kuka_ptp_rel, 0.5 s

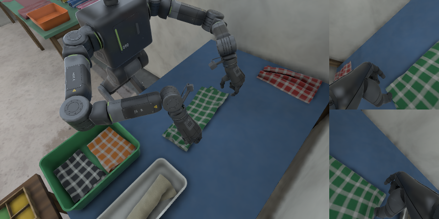R joints 81 38 -84 92 62 -75 52, 541 -160 70, -24 -2 -97, 97 7 -24, 48, tips 15 4 125, 15 90 126, 6 44 74, -10 40 66, -21 39 60. L joints 68 35 -65 92 53 -84 46, 541 155 70, -24 2 -97, -97 8 24, 28, tips 15 -17 124, 15 -76 126, 6 -44 75, -10 -40 66, -22 -39 59. Torso joints 271. Base. Camera 778 -454 740, -48 39 -79, 74 66 -12

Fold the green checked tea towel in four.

L: PTP_REL {A1 -1.98, A2 4.05, A3 0.50, A4 6.89, A5 2.09, A6 4.65, A7 -8.42}
L: GRIP(28.3)
